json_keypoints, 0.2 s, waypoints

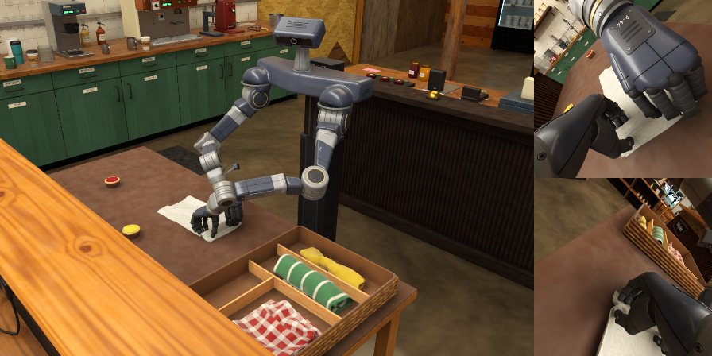R 443 40 16, 4 0 -100, 4 100 0, 17, tips 15 34 122, 21 65 124, 4 67 124, -12 66 122, -28 68 109. L 559 42 16, 3 -2 -100, 4 100 -2, 27, tips 15 -24 124, 21 -66 125, 4 -66 125, -13 -66 122, -27 -69 109. Base. Camera 1449 1241 964, -63 -64 -44, -71 70 0
{"right": {"points": [439.0, 39.5, 135.7, 442.6, 21.1, 15.8, 444.0, 58.3, 15.9], "thumb": [15.3, 33.6, 122.2], "index": [20.6, 64.9, 124.1], "middle": [4.0, 66.9, 124.0], "ring": [-12.4, 65.6, 122.1], "little": [-27.7, 67.7, 109.1]}, "left": {"points": [555.4, 44.0, 136.3, 560.1, 65.4, 15.9, 558.3, 18.3, 16.7], "thumb": [14.7, -24.3, 124.4], "index": [20.7, -66.3, 125.4], "middle": [3.7, -66.4, 125.2], "ring": [-12.6, -66.3, 121.8], "little": [-27.1, -69.1, 109.2]}, "base": [0.0, 0.0, 0.000]}

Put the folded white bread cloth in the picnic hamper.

{"right": {"points": [439.3, 37.1, 135.2, 443.2, 27.2, 15.2, 443.9, 47.2, 15.3], "thumb": [17.2, 53.4, 115.1], "index": [20.6, 53.6, 121.5], "middle": [4.0, 60.0, 122.9], "ring": [-12.4, 62.6, 122.1], "little": [-27.6, 64.0, 109.1]}, "left": {"points": [554.9, 41.4, 133.9, 559.2, 57.2, 13.7, 557.8, 20.8, 14.3], "thumb": [16.1, -34.7, 121.9], "index": [20.7, -60.8, 123.9], "middle": [3.7, -62.9, 124.7], "ring": [-12.6, -60.8, 121.8], "little": [-27.1, -62.6, 109.2]}, "base": [0.0, -0.3, 0.000]}
